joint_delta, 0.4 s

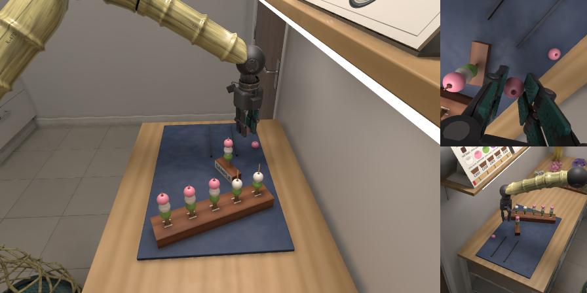R joints 133 15 -55 85 36 -59 62, 609 -788 169, 1 0 -100, 72 -69 1, 26. Torso joints 611. Base. Camera -141 -918 647, 77 23 -59, 29 -96 0

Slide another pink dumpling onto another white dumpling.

R573496439578472504437494 T499 B500500500
